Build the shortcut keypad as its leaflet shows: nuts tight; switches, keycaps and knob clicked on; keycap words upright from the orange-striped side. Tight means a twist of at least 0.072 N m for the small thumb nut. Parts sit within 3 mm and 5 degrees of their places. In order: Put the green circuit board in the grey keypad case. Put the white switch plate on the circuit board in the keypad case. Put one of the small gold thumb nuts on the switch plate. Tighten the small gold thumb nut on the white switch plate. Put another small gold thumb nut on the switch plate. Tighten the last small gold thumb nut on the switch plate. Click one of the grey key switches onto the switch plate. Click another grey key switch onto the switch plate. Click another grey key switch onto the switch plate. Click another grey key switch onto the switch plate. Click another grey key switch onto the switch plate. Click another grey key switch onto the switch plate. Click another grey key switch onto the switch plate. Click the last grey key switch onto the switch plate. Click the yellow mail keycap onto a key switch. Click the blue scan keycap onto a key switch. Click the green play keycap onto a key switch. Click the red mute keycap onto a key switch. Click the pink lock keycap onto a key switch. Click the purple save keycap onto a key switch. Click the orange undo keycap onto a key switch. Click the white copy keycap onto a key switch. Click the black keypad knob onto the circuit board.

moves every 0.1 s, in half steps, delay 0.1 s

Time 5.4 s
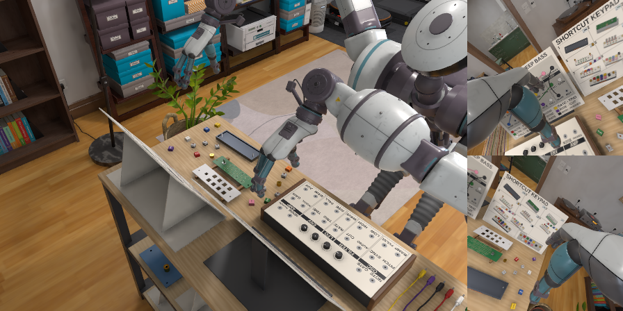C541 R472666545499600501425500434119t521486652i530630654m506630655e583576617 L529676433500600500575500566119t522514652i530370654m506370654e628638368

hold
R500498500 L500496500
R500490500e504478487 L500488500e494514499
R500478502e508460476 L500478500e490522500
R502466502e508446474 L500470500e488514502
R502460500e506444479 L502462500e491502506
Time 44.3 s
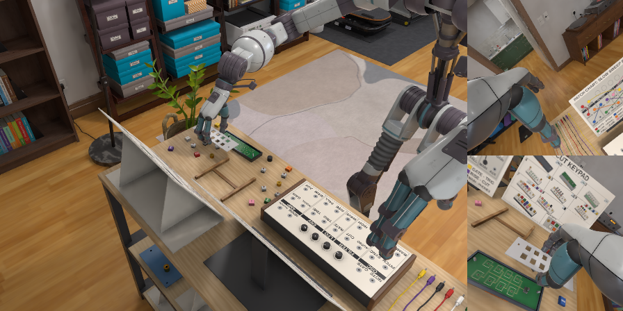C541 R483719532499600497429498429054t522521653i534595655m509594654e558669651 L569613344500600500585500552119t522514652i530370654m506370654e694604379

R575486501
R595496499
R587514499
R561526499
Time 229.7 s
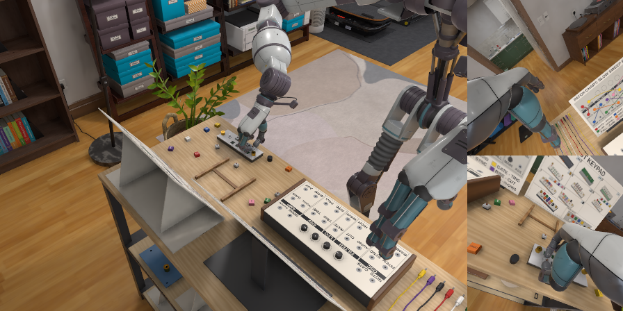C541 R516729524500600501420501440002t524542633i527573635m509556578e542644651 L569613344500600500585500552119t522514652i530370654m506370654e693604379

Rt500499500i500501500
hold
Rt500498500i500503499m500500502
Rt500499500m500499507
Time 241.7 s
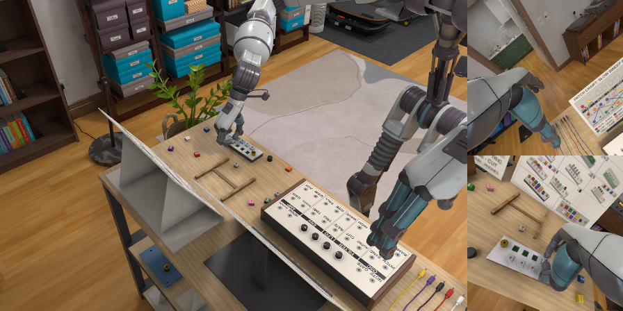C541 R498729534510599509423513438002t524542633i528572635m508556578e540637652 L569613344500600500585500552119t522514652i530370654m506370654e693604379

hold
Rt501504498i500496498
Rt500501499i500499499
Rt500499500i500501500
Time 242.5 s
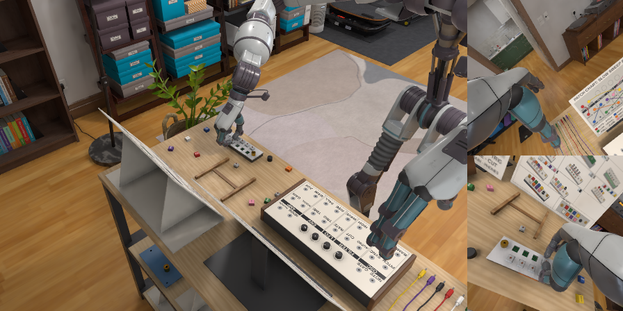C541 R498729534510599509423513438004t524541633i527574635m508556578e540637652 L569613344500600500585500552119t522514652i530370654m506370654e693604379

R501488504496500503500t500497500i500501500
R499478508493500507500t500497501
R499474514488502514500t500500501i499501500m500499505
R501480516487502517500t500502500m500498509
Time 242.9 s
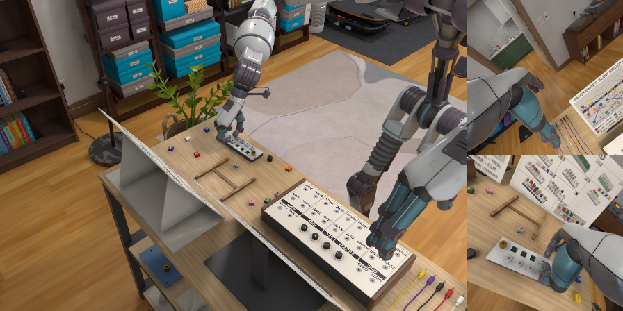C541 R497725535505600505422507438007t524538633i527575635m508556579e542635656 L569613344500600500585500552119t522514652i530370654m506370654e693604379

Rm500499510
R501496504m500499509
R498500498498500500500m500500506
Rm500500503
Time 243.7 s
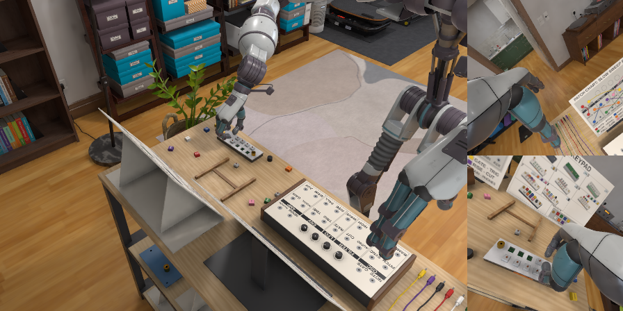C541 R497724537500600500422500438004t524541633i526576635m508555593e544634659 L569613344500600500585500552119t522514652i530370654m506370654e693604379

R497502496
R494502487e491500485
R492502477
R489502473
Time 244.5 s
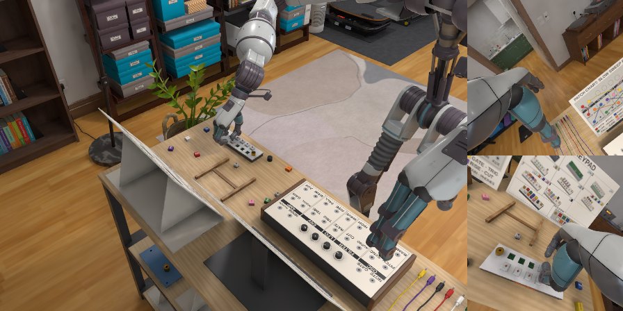C541 R495727532500600500421501438004t524541632i526576635m508554593e541637654 L569613344500600500585500552119t522514652i530370654m506370654e693604379

R502522500
R500528500t501500502
R498528500t501499503
Rt502498504
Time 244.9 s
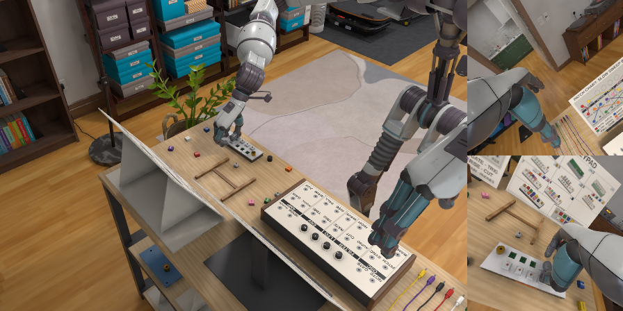C541 R495728532500600500421501438003t523542630i526576635m508554593e542638654 L569613344500600500585500552119t522514652i530370654m506370654e694604379

R498526500
Rt503498505
Rt503498506
R498518498t503494507i500503500
R499504496t503493508
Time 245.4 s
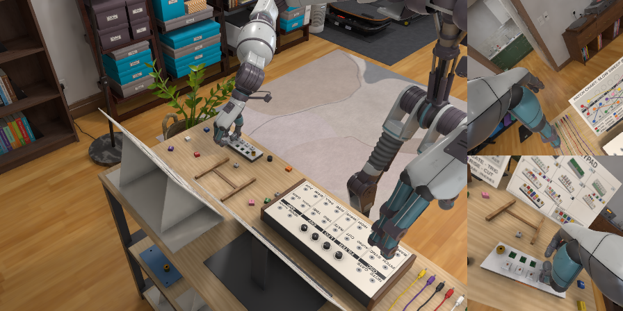C541 R495728532501600501421501438003t523542630i526576635m508554593e541638654 L569613344500600500585500552119t522514652i530370654m506370654e693604379

R500488480500492502500t503492507
R508472452500474502500t503492506
R512468431500456502500e471486464
R511476425498444502500t499501498e468482455
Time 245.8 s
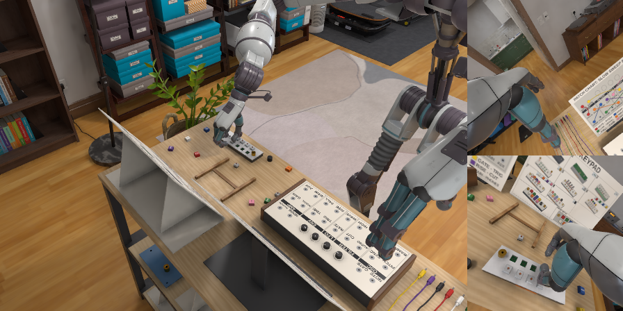C541 R496726527501600501426501433011t526535637i526578635m508554593e540638652 L568613344500600500585500552119t522514652i530370654m506370654e693604379

R512496429498442500500t498504496
R509510435500448498500
R507518448500464498500
R505516462498480498500
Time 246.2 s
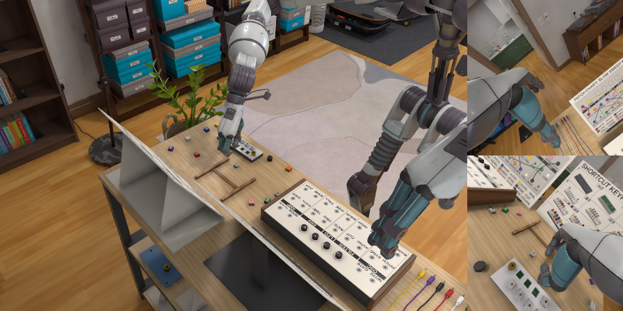C541 R498723513500600501457501410009t524537634i526579635m508554593e533635642 L569613344500600500585500552119t522514652i530370654m506370654e694604379

R504510479
R503504491500498500500
hold
hold
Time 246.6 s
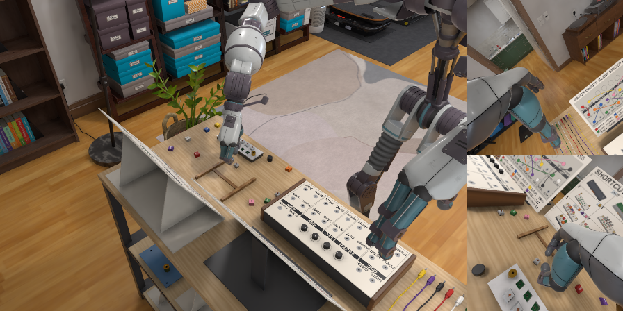C541 R498726507500600501465501406009t524538634i526579635m508554593e531637637 L569613344500600500585500552119t522514652i530370654m506370654e693604379

hold
hold
hold
R507510493
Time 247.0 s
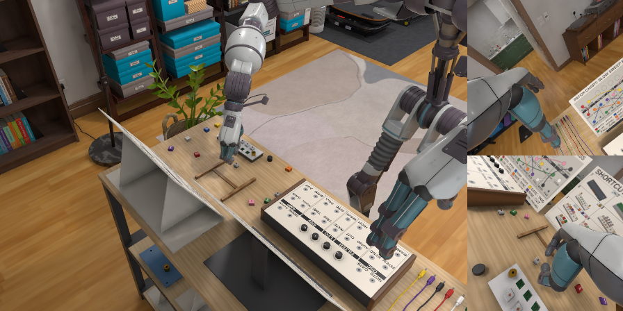C541 R498726508500600501465501406009t524538634i526579635m508554593e531637637 L569613344500600500585500552119t522514652i530370654m506370654e693604379

R512520488
R514530487
R508530490
R503524495
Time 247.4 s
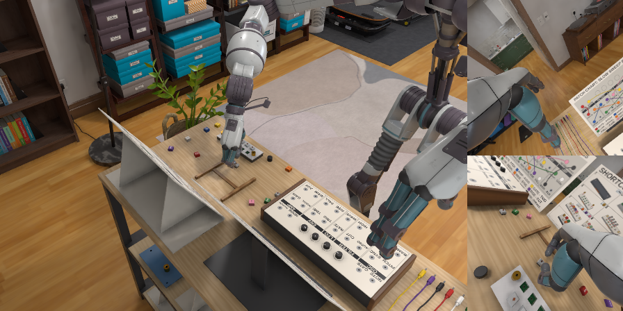C541 R501730506500600501465501406009t524538634i526579635m508554593e532640635 L569613344500600500585500552119t522514652i530370654m506370654e694604379

R500516500
R500510502
hold
hold
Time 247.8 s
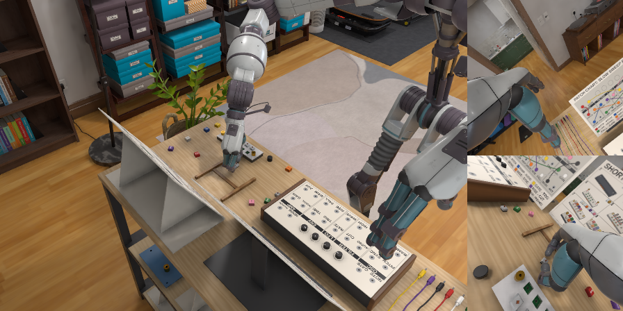C541 R501733505500600501465501406009t524538634i526579635m508554593e532641634 L569613344500600500585500552119t522514652i530370654m506370654e694604379

hold
Rt500502499i500497500
Rt500504499i500495500
hold
Rt500503500i501495500
Rt500503500i501495500
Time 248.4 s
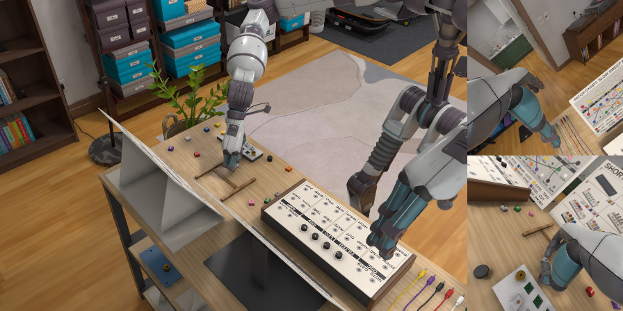C541 R501733505500600501465501406004t524541633i527575635m508554593e532641634 L569613344500600500585500552119t522514652i530370654m506370654e694604379

Rt500498500i500498500
Rt500500499i500499499
Rt501502498i500498498m500500497
Rt501505498i501496498m500499496
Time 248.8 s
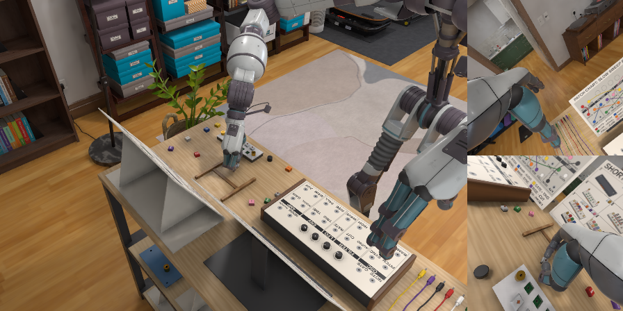C541 R501733505500600501465501406002t524540633i527572635m508554593e532641634 L569613344500600500585500552119t522514652i530370654m506370654e694604379

hold
R500498500t501506498i501495498m500500496
R500492500m500500496
R500484502m500500496
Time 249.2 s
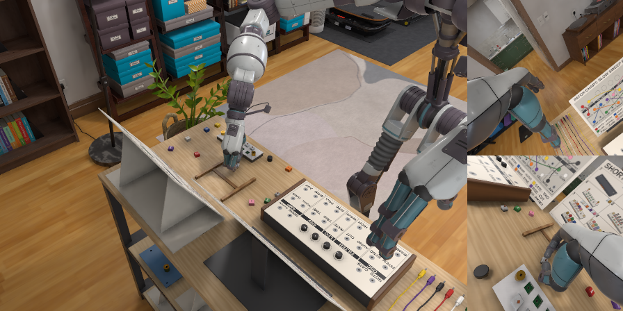C541 R501733505500600501465501406001t524541633i527571635m509554588e532641634 L569613344500600500585500552119t522514652i530370654m506370654e694604379

R501478504i501494498m500500496
R499478506
R499482506m500500496
R501488506
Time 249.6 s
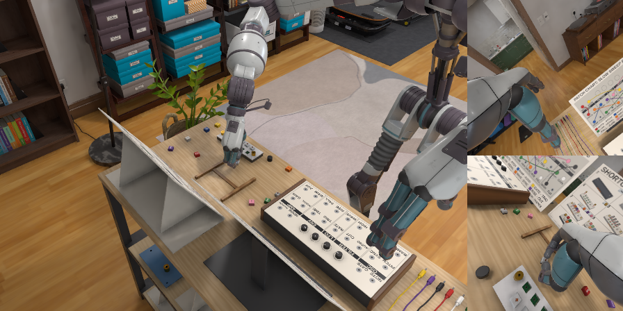C541 R501729506500600501465501406001t524541633i527571636m509554583e532639636 L569613344500600500585500552119t522514652i530370654m506370654e694604379

Rm500501497
R500498500
hold
Rm500501499
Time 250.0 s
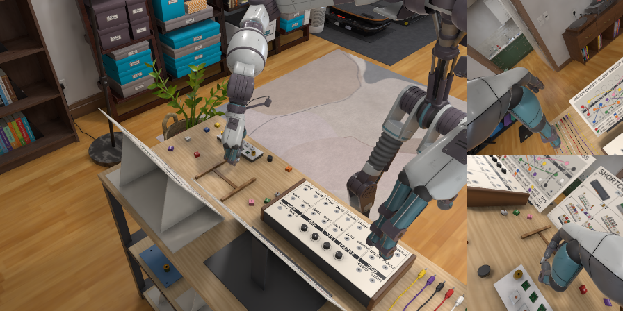C541 R501727507500600501465501406002t524541633i527571636m509555580e532639637 L569613344500600500585500552119t522514652i530370654m506370654e694604379

R501496504500502500500e499490504
R500486512500504500500
R500478524500510500500
R501478542500522500500
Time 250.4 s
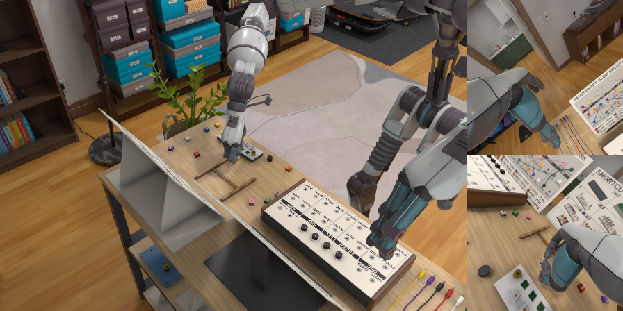C541 R501725508500600501463501407002t524541633i528571636m509556579e532637637 L569613344500600500585500552119t522514652i530370654m506370654e694604379

R504482554500530500500
R502488559500536500500
R502496557500536500500
R502500555500536500500
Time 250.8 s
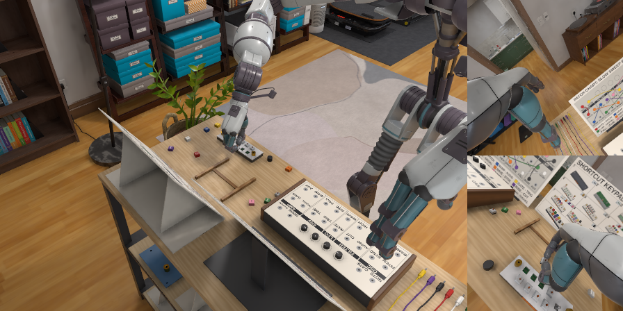C541 R502722520500600500441501419002t524541633i528571636m509556579e538636649 L569613344500600500585500552119t522514652i530370654m506370654e694604379

R501506551500528500500
R501514542500518500500
R501518528
R500518514
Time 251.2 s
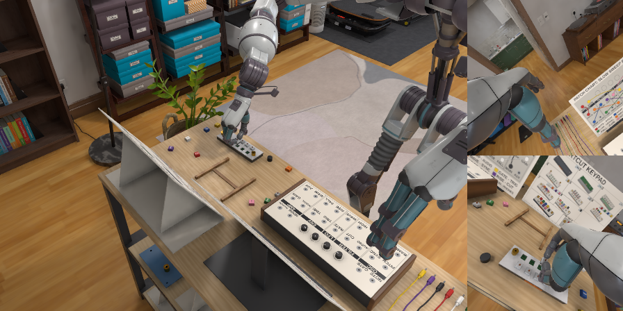C541 R502724529500600500430500428002t524541633i528571636m509556579e541636655 L569613344500600500585500552119t522514652i530370654m506370654e694604379

R501516504
hold
hold
hold
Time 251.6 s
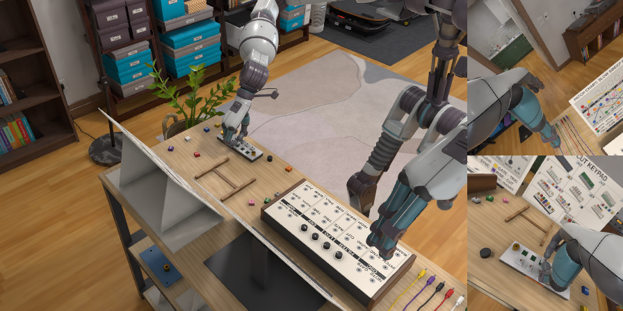C541 R502726529500600500430500428002t524541633i528571636m509556579e542637655 L569613344500600500585500552119t522514652i530370654m506370654e694604379

hold
hold
R498504498505502495500
R496506499510502490500e482494477
R495508497514500487500
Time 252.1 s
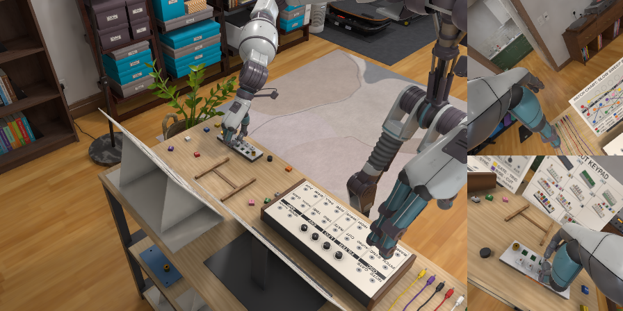C541 R502727530504600504430505429002t524541633i528571636m509556579e540636653 L569613344500600500585500552119t522514652i530370654m506370654e694604379

R495508497514500487500
R499508496
R500508500
hold
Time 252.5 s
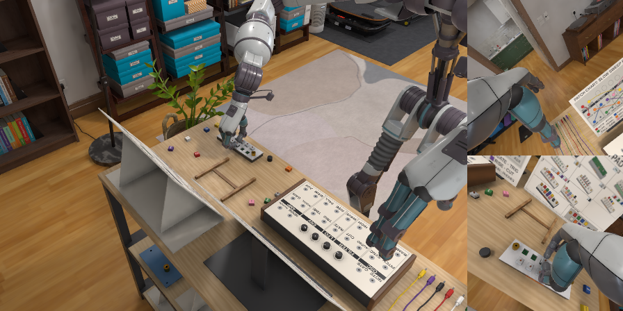C541 R501728529509599510430513430002t524541633i528570635m509556579e538636650 L569613344500600500585500552119t522514652i530370654m506370654e693604379

R500504500
hold
hold
Rt500503499i500498499
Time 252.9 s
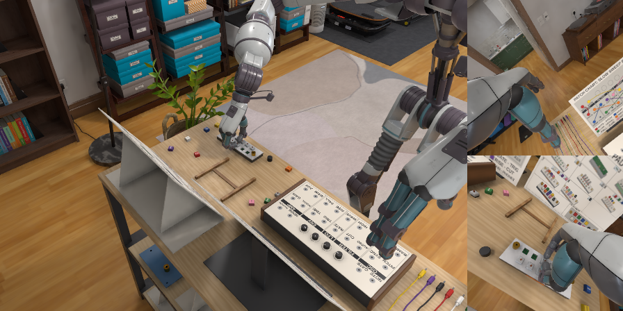C541 R502729530509599510430513430002t525541633i528570635m509556579e538636650 L569613344500600500585500552119t522514652i530370654m506370654e693604379

Rt499500500i500499500
Rt500499500i500501500
hold
Rt500498500i500502500
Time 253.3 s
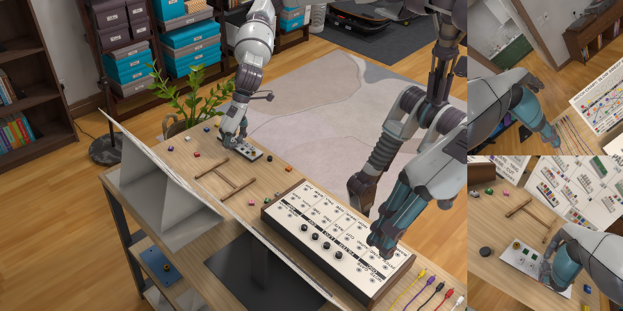C541 R502729529509599510430513430003t524540634i528571635m509556579e538636650 L569613344500600500585500552119t522514652i530370654m506370654e693604379

Ri500502500
Rt500498500i500502500
Rt500498500
Ri500501500
Rt501498500
R500494502498500502500
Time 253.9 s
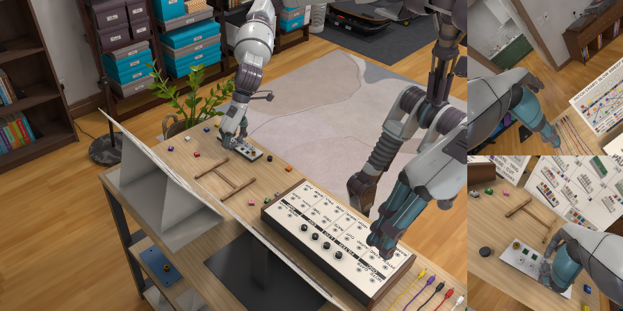C541 R502729529509599510430513430006t524538633i527573636m509556579e538636650 L569613344500600500585500552119t522514652i530370654m506370654e693604379

R501482504495500505500
R500474510492502510500t499500500i500502500m500499503
R497476517486502513500t499502500i499502500m500499507
R499486516488502512500t499503500i499502500m500498509
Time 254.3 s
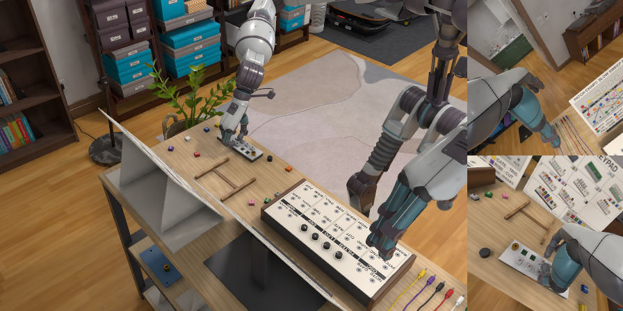C541 R501725530504600505429507430008t525537633i527574636m509555581e541635655 L569613344500600500585500552119t522514652i530370654m506370654e693604379

R499494508493500507500t500503500m500499509
Rm500500507
hold
Rt500501500
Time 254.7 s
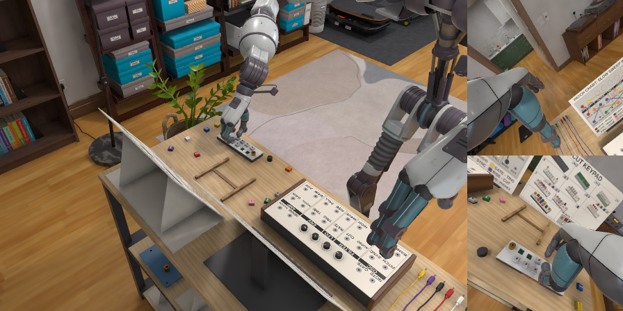C541 R501724532500600501429501430005t524540633i527576636m509554591e542634657 L569613344500600500585500552119t522514652i530370654m506370654e693604379

hold
Rm500500501
R499500496
R498502486
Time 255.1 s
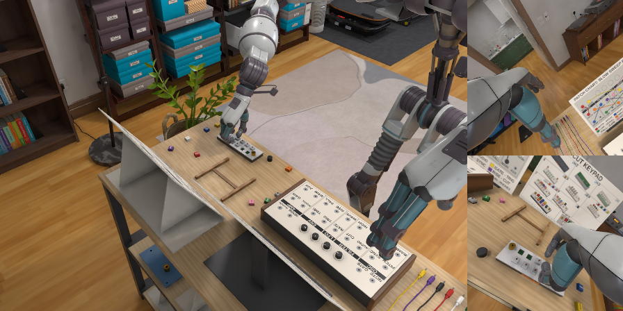C541 R501724532500600501429501430004t524540633i527576636m509554592e542634657 L569613344500600500585500552119t522514652i530370654m506370654e693604379

R494504477
R493504471
R494510477500502500500
R500520488
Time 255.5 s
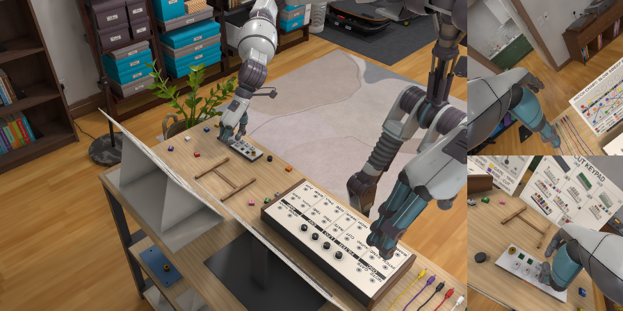C541 R500724528500600501429501430004t524541633i527576636m509554593e541636654 L569613344500600500585500552119t522514652i530370654m506370654e693604379

R500526500
R500522502
R500522500
R500528500
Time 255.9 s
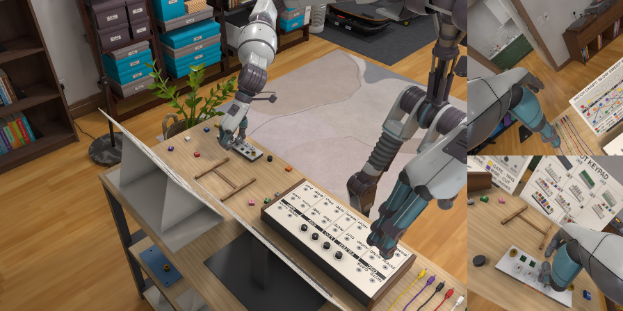C541 R500727526500600501428501430003t524541632i527576636m509554593e540639652 L569613344500600500585500552119t522514652i530370654m506370654e693604379

R498528500t500499503
R498528500
Rt501498505
Rt501498506
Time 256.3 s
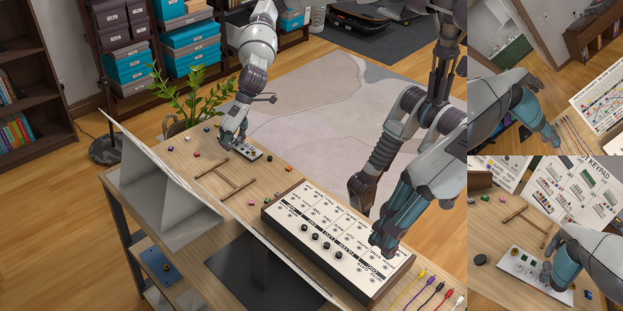C541 R500728526500600501428501430003t523542630i527576636m509554593e540639651 L569613344500600500585500552119t522514652i530370654m506370654e693604379

Rt501497507
R498516498t501494507i499503500e500500498
R501502494t501493507e498496498
R514484473498502500500t502492507i500502500e492500489
R538466442t502493505
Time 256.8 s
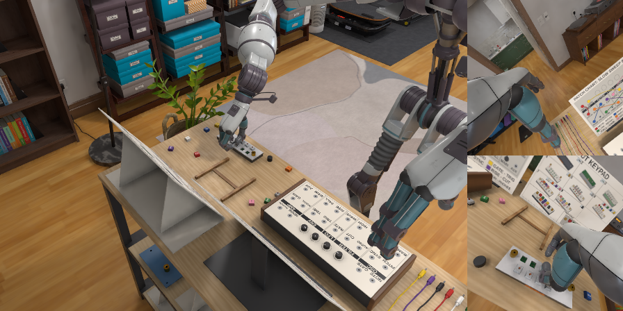C541 R500727525501600501428501430006t523540634i526578636m509554593e540638651 L569613344500600500585500552119t522514652i530370654m506370654e694604379

R558456415498506502500t502496502
R567462399500508502500t500502497
R572482394500510500500t499504496e473544403
R572496390500512500500e475548393
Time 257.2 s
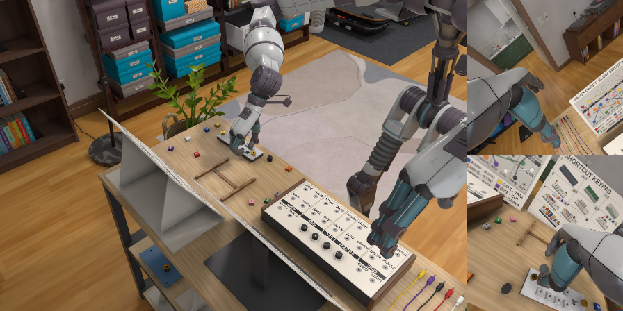C541 R513720505501600500425501434010t525536635i526578636m509554593e534645636 L569613344500600500585500552119t522514652i530370654m506370654e693604379

R568502390500512500500t499502498e480552386
R570512392502510500500e487558380
R566518401502510502500e496554387
R556522415500508502500e503546402
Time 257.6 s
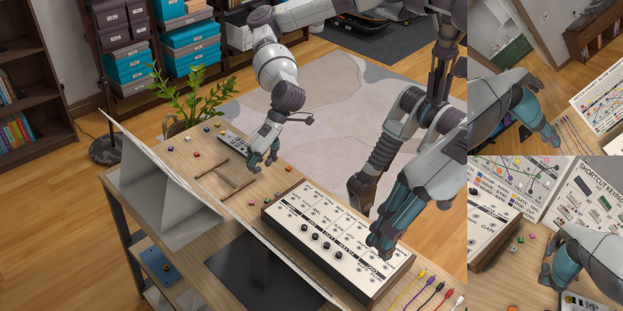C541 R527722484501600501420501441008t524538633i526578636m509554593e531656613 L569613344500600500585500552119t522514652i530370654m506370654e693604379

R543524435e507536428
R529526458e506528452
R516514477
hold
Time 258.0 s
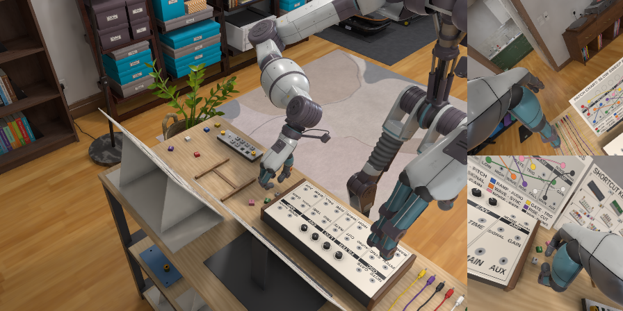C541 R533726474500600501419501442008t524538633i526578636m509554593e532661603 L569613344500600500585500552119t522514652i530370654m506370654e693604379

hold
hold
R500502500
hold
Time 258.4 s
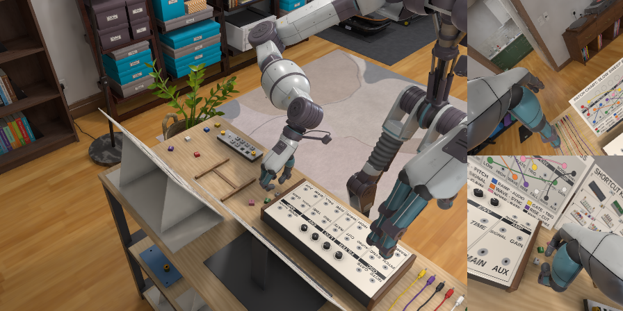C541 R533726473500600501419500442008t524538633i526578636m509554593e532662601 L569613344500600500585500552119t522514652i530370654m506370654e693604379

hold
hold
R503510491
R503520483
R505528481
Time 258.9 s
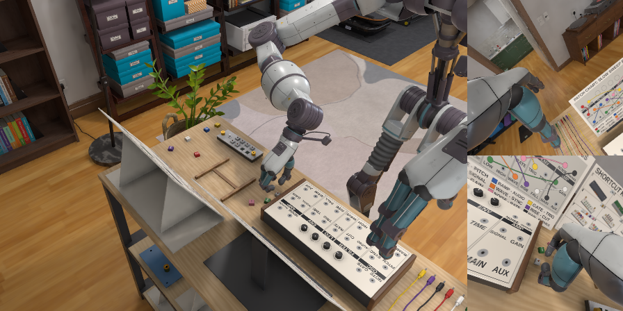C541 R534728472500600501419501442008t524538633i526578636m509554593e533663600 L569613344500600500585500552119t522514652i530370654m506370654e693604379

R501528486
R501524494
R502518500
hold
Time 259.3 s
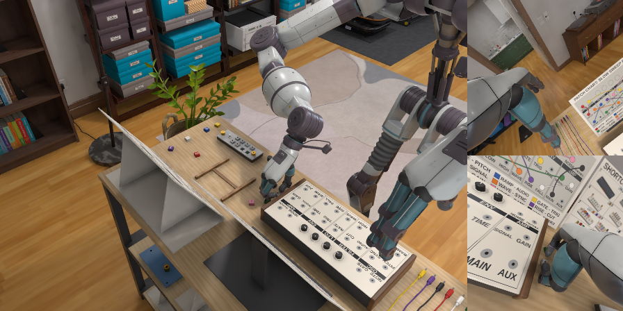C541 R534732470500600501419501442008t524538633i526578636m509554593e534665598 L569613344500600500585500552119t522514652i530370654m506370654e693604379

hold
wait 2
Rt500502500i500496500
Rt500504500i500495500
Ri500495500
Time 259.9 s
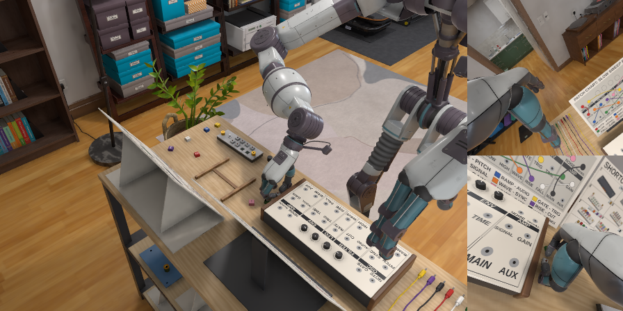C541 R534733470500600501419500442006t524539633i526576636m509554593e534666598 L569613344500600500585500552119t522514652i530370654m506370654e693604379

Rt500504500i501495500
Rt500503500i501495500
Rt500503500i501495500
R500502500t500500499i500498499
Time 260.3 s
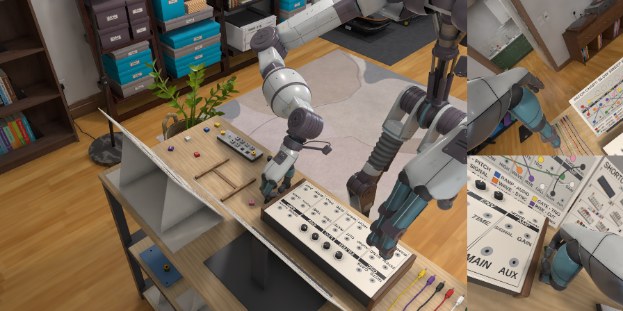C541 R534733470500600501419500442001t524542634i527572636m509554593e534666598 L569613344500600500585500552119t522514652i530370654m506370654e693604379

Rt500503498i500496497m500500497
Rt501505497i501495496m500499496
hold
R500498500t501507497i501494497m500500496
